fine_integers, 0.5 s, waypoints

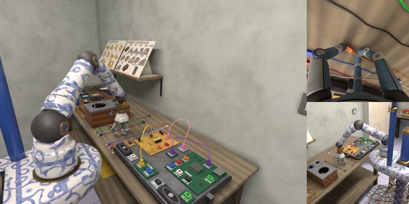R 470 289 15, -1 1 -100, 100 -8 -1, 21, tips 0 -40 146, 7 4 146, -7 4 146. Base. Camera 17 -637 588, 57 75 -33, 80 -60 2
46997,28940,1532,-23032,-21155,25,2085,0,-3983,14645,700,354,14573,-655,387,14568,0,0,0

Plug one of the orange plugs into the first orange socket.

46281,28778,2339,-21707,-20228,2102,1700,0,-3684,14747,566,344,14478,-534,332,14493,-4,-2,0
